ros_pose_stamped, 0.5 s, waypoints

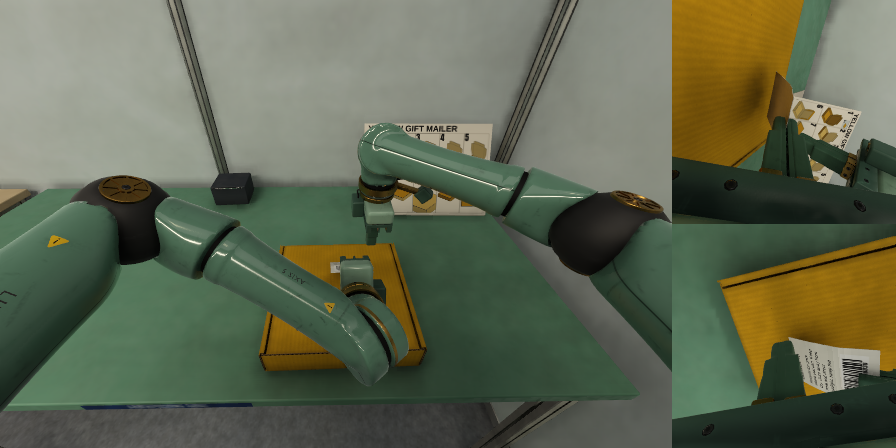R 603 -76 156, 9 -1 -100, -99 -4 -9, 0. L 520 -27 147, 90 4 -44, 44 2 90, 0. Base. Head 0 38. Camera 177 0 527, 79 0 -61, 0 -100 0
right_pose: {position: {x: 0.6034, y: -0.0759, z: 0.1563}, orientation: {x: -0.721, y: 0.691, z: -0.036, w: 0.031}}
right_gripper: {position: 0.0000}
left_pose: {position: {x: 0.5197, y: -0.0271, z: 0.1468}, orientation: {x: 0.587, y: 0.612, z: 0.384, w: 0.364}}
left_gripper: {position: 0.0000}
base: {forward: 0.0000, left: 0.0000, turn_left: 0.000}
head: {pan: 0.000, tilt: 0.658}

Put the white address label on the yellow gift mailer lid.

right_pose: {position: {x: 0.6026, y: -0.0744, z: 0.1534}, orientation: {x: -0.721, y: 0.691, z: -0.036, w: 0.031}}
left_pose: {position: {x: 0.5175, y: -0.0312, z: 0.1375}, orientation: {x: 0.585, y: 0.615, z: 0.384, w: 0.363}}
left_gripper: {position: 0.0004}
base: {forward: -0.0003, left: 0.0000, turn_left: 0.000}
